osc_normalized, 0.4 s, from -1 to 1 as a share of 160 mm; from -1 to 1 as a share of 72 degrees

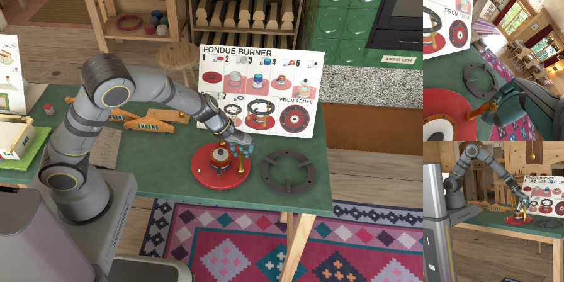R 294 -392 110, -1 0 -100, -2 -100 0, 11, tips 13 22 104, 13 55 105, 5 36 61. Base. Camera -402 -422 936, 66 12 -74, 14 -99 -3

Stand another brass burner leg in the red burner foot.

[-0.005, -0.002, -0.004, -0.004, 0.006, 0.004, 1.00, 0.004, 0.048, -0.013, 0.012, -0.048, -0.013, 0.001, 0.000, -0.028, 0.000, 0.000, 0.000]
